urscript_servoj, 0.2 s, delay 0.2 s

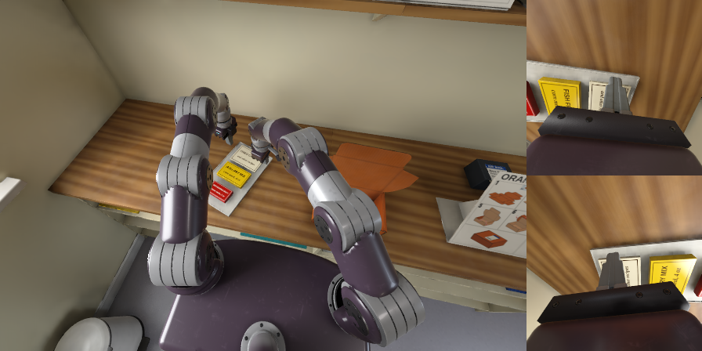R joints -36 63 10 56 -11 45 -26, 531 117 71, 16 -5 -99, -93 34 -17, 0. L joints 12 64 6 59 3 47 -124, 602 296 73, 7 -2 -100, 93 -35 7, 0. Torso joints 769. Base. Head 12 58. Camera 11 16 791, 52 11 -85, 21 -98 0
servoj([-0.6310, 1.1020, 0.1765, 0.9768, -0.1939, 0.7891, -0.4604]) # right
rq_move(255) # right
servoj([0.2077, 1.1182, 0.1120, 1.0276, 0.0460, 0.8184, -2.1684]) # left
rq_move(255) # left
set_torso([0.769])
set_base([0.000, 0.000, 0.0000])
set_head([0.2066, 1.0064])

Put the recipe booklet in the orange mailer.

servoj([-0.6134, 1.2352, 0.1498, 0.8717, -0.1464, 0.8000, -0.5015]) # right
servoj([0.1972, 1.1994, 0.1266, 0.9807, 0.0487, 0.7662, -2.1639]) # left
set_base([0.000, 0.000, 0.0002])
